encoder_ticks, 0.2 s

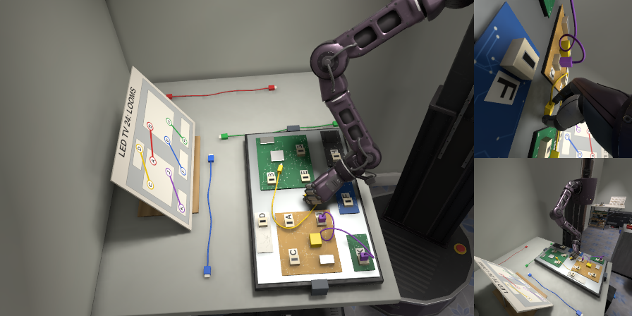R joints 43 46 -108 93 -8 -80 80, 397 -310 52, 3 -67 -74, 100 3 1, 9, tips 12 24 105, 13 54 106, 5 37 55, -8 36 49, -18 34 45. Torso joints 871. Base. Camera 1019 -71 1040, -50 -38 -78, -55 83 -6
2541,2573,820,3108,1962,1139,2962,9,12,24,105,13,54,106,5,37,55,-8,36,49,-18,34,45,871,0,0,2048

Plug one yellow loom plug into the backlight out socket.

2541,2573,820,3108,1962,1140,2962,17,12,19,105,13,61,106,5,37,58,-8,35,52,-18,34,46,871,0,0,2048
